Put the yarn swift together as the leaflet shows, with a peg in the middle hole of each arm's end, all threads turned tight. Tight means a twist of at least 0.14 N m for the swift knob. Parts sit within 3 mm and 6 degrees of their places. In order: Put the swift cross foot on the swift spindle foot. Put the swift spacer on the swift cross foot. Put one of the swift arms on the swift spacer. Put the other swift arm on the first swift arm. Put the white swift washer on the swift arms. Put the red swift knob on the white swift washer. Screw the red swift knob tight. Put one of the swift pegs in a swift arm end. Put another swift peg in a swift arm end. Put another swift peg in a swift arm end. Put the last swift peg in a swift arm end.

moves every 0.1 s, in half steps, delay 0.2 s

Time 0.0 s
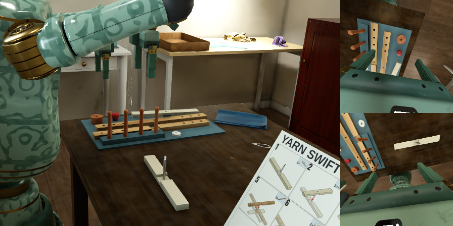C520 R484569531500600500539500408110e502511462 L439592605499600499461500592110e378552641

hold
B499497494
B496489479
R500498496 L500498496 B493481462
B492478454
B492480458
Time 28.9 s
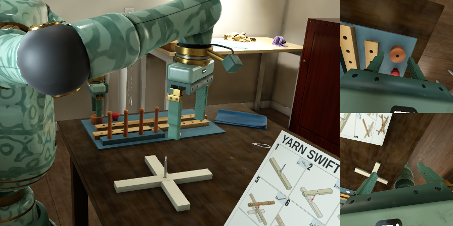C520 R511568423500600500455500411110e464526371 L433636609500600500461500592064e376542629

hold
L500500500
hold
L500500500500500500471
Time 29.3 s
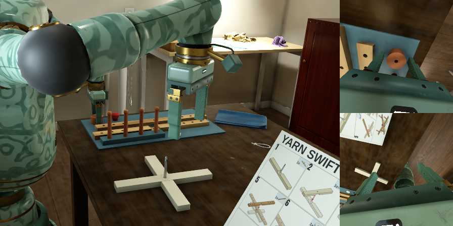C520 R511568423500600500455500411110e464526371 L433640609500600500461500592064e377544629

hold
hold
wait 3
L506476500
L518450497
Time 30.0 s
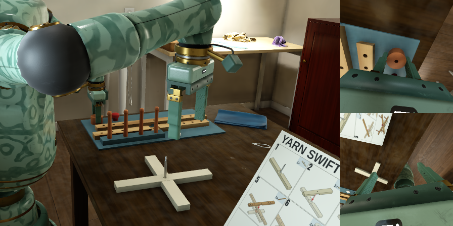C520 R511568423500600500455500411110e464526371 L433640609500600500461500592046e377544629

L539430492
L564420487
L586424480
L600436476
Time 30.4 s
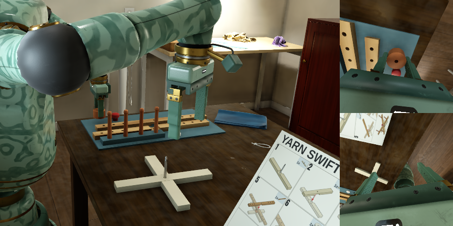C520 R511568423500600500455500411110e464526371 L439629608500600500461500592046e378543629

L609444468
L610448462e609560489
L610450456
L605452450
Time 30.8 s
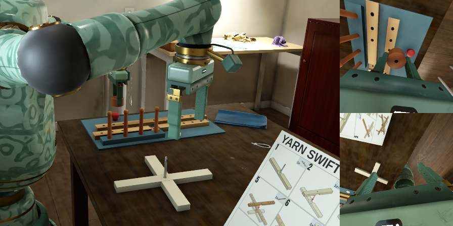C520 R511568423500600500455500411110e464526371 L460616602500600500461500592046e396558629

L600458440
L598460432
L592466422
L584472415
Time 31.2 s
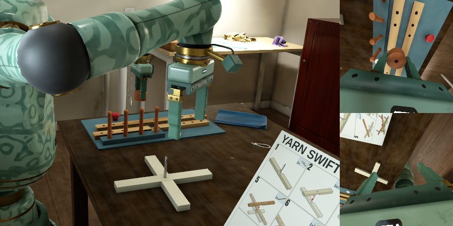C520 R512568423500600500455500411110e464526371 L483606591499600500461500592046e422561622

L572480404e594498439
L562486395e585500432
L552496388e575502430
L541502383e568502427
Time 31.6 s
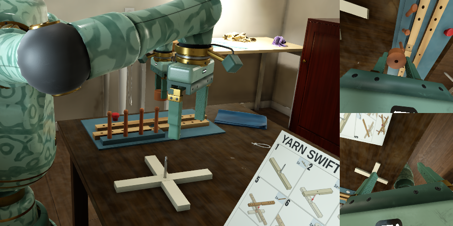C520 R511568423500600500455500411110e464526371 L500601572499600501461499592046e443560608

L525512378e558508427
L516518376e550510425
L505524377e540514424
L496528379e534518422
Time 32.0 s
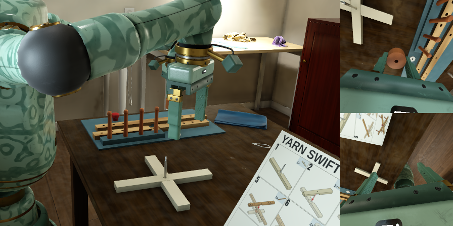C520 R512568423500600500455500411110e465526371 L508602547499600501461499592046e457560592

L488532378e528522421
L484540379e520526420
L479544388e513530423
L476548400
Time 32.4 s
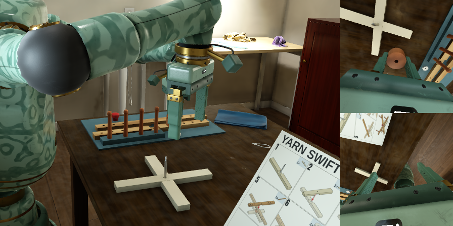C520 R512568423500600500455500411110e464526371 L507608521500600501461499592046e464564574

L481544426
L486532453
L491518479
L496506493
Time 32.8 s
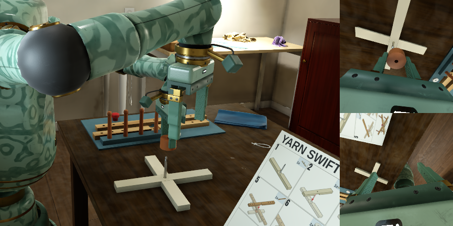C520 R512568423500600500455500411110e464526371 L504617503500600501461499592046e465569562

hold
L498500499
hold
hold
L500502500
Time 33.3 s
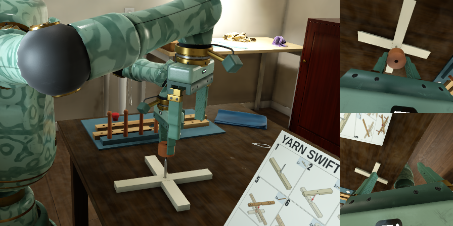C520 R512568423500600500455500411110e464526371 L503618501500600500461500592046e464569561

L500506500
L498510499
L498510501
L498510501
L500510500
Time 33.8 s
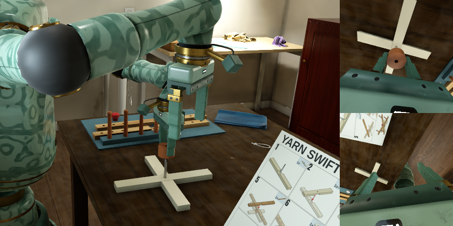C520 R512568423500600500455500411110e464526371 L503620501500600500461500592046e464571561

L500512500
L498510499
L498510501
L500510500
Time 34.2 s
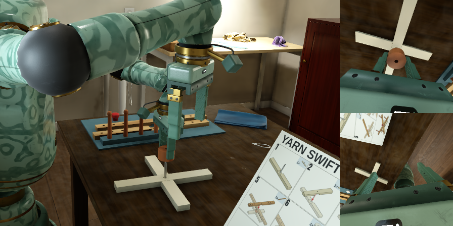C520 R512568423500600500455500411110e464526371 L503623501500600500461500592046e463572561

L500508500
L500498500
hold
hold
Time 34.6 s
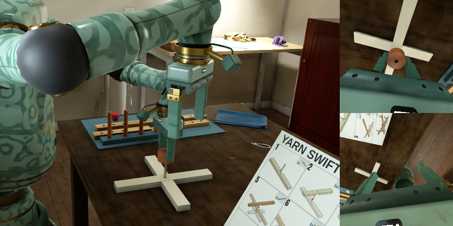C520 R511568423500600500455500411110e464526371 L503624501500600500461500592046e463572561

hold
L498498499
hold
hold
